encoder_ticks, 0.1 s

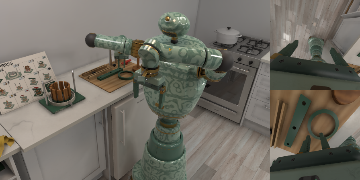R joints 107 61 94 127 68 90 -74, -106 -518 106, 0 -1 -100, -63 78 -1, 32. L joints 130 23 -107 73 163 -121 89, 504 144 379, 0 0 -100, 0 -100 0, 110. Torso joints 395. Base. Camera 1154 562 894, -68 -51 -52, -61 79 2
3260,2743,3114,3494,2820,3072,1204,32,3529,2310,834,2883,3905,669,3066,110,395,0,0,2048

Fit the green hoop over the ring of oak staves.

3286,2849,3087,3498,2830,3071,996,32,3529,2310,834,2883,3905,669,3066,110,395,0,0,2048
